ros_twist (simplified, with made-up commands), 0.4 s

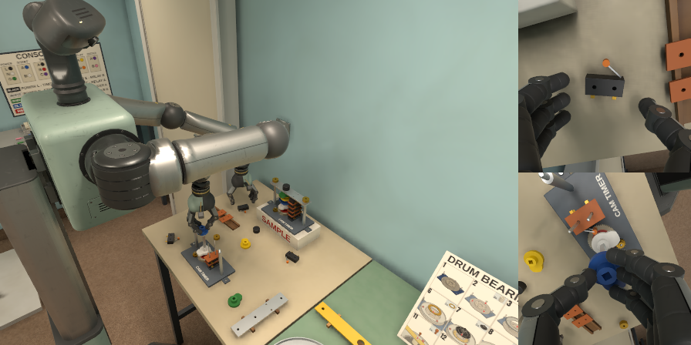R 338 6 163, -4 2 -100, -90 44 5, 18, tips 0 -17 145, 23 11 145, 0 19 148, -23 11 145. L 628 171 52, 1 0 -100, -95 31 -1, 73, tips 0 46 145, 23 -44 146, 0 -45 147, -23 -45 146. Base. Camera -56 -811 939, 53 66 -53, 78 -62 0

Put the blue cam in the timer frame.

right_twist: {linear: {x: 0.000, y: 0.000, z: -0.025}, angular: {x: 0.00, y: 0.00, z: 0.00}}
right_gripper: {position: 0.003}
right_thumb: {thumb_x: 0.000, thumb_y: -0.007, thumb_z: 0.002}
right_index: {index_x: 0.000, index_y: 0.003, index_z: 0.000}
right_middle: {middle_x: 0.000, middle_y: 0.003, middle_z: 0.000}
right_ring: {ring_x: 0.000, ring_y: 0.000, ring_z: 0.000}
left_twist: {linear: {x: 0.000, y: 0.000, z: 0.000}, angular: {x: 0.00, y: 0.00, z: 0.00}}
left_gripper: {position: 0.074}
left_thumb: {thumb_x: 0.000, thumb_y: 0.000, thumb_z: 0.000}
left_index: {index_x: 0.000, index_y: 0.000, index_z: 0.000}
left_middle: {middle_x: 0.000, middle_y: 0.000, middle_z: 0.000}
left_ring: {ring_x: 0.000, ring_y: 0.000, ring_z: 0.000}
cmd_vel: {linear: {x: 0.000, y: 0.000}, angular: {z: 0.000}}
